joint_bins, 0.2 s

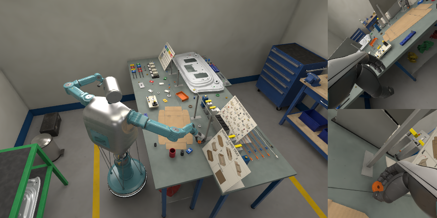R joints 28 77 -50 73 41 -57 93, 375 -692 31, 0 -2 -100, 21 -98 2, 28, tips 15 24 125, 24 68 125, 6 67 125. L joints 92 85 -86 115 106 -57 -27, 412 335 246, 1 -1 -100, -62 78 -1, 56, tips 15 -12 124, 24 -82 125, 7 -83 125. Torso joints 382. Base. Camera -728 -860 1466, 65 33 -69, 45 -89 0

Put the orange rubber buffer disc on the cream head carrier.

123 148 129 159 132 132 125 35 128 128 128 128 128 128 128 129 128 128 128 128 128 128 128 128 148 128 128 128 128 128 128 128 128 128 128 128 128 128
